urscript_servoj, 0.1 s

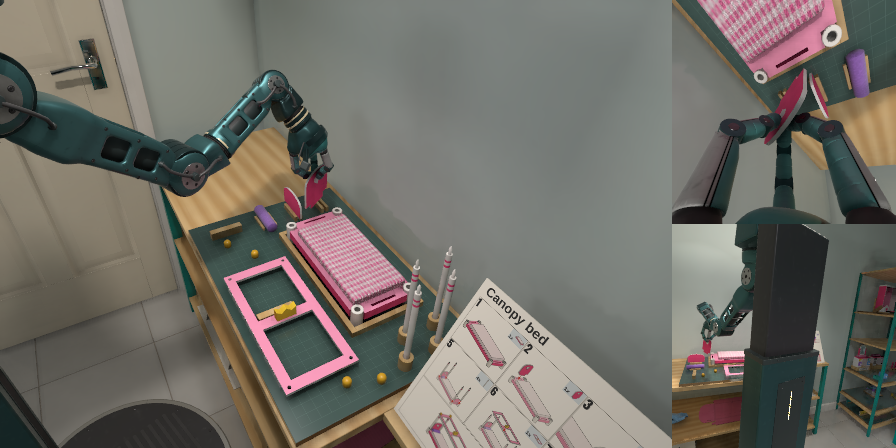R joints -7 41 73 -36 -92 -99, 661 17 173, 28 9 -96, -25 97 2, 2, tips 0 -12 152, 7 4 150, -7 4 150. Torso joints 650. Base. Camera -4 -702 790, 56 54 -62, 70 -71 2
servoj([-0.1258, 0.7171, 1.2751, -0.6342, -1.6022, -1.7360])
rq_move(252)
set_thumb([0.000, -0.012, 0.152])
set_index([0.007, 0.004, 0.150])
set_middle([-0.007, 0.004, 0.150])
set_torso([0.650])
set_base([0.000, 0.000, 0.0000])

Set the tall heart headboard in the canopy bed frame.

servoj([-0.1385, 0.7206, 1.2754, -0.7158, -1.7479, -1.5486])
rq_move(255)
set_thumb([0.000, 0.004, 0.143])
set_index([-0.006, -0.004, 0.141])
set_middle([0.006, -0.004, 0.141])
set_base([0.000, 0.000, -0.0004])
